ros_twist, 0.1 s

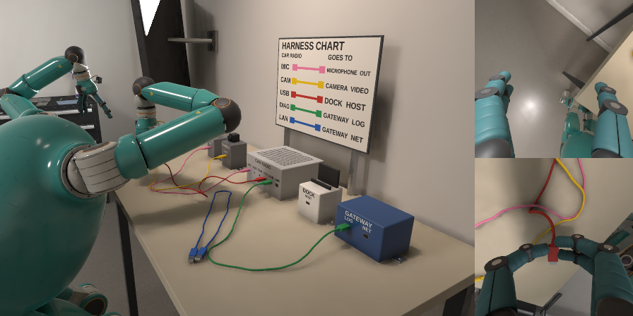R 331 -25 70, 0 -1 -100, -94 -34 1, 8, tips 0 -15 129, 12 9 129, -12 12 131. L 340 419 165, 24 9 -97, 33 -94 0, 126, tips 0 75 145, 12 -74 147, -12 -74 147. Base. Camera -184 -991 432, 65 69 -31, 73 -68 0

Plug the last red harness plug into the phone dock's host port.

right_twist: {linear: {x: 0.038, y: -0.232, z: -0.002}, angular: {x: -0.06, y: 0.01, z: -1.03}}
right_gripper: {position: 0.000}
right_thumb: {thumb_x: 0.000, thumb_y: 0.000, thumb_z: 0.000}
right_index: {index_x: 0.000, index_y: 0.000, index_z: 0.000}
right_middle: {middle_x: 0.000, middle_y: 0.000, middle_z: 0.000}
left_twist: {linear: {x: 0.000, y: 0.000, z: 0.000}, angular: {x: 0.00, y: 0.00, z: 0.00}}
left_gripper: {position: 0.126}
left_thumb: {thumb_x: 0.000, thumb_y: 0.000, thumb_z: 0.000}
left_index: {index_x: 0.000, index_y: 0.000, index_z: 0.000}
left_middle: {middle_x: 0.000, middle_y: 0.000, middle_z: 0.000}
cmd_vel: {linear: {x: 0.000, y: 0.000}, angular: {z: 0.00}}
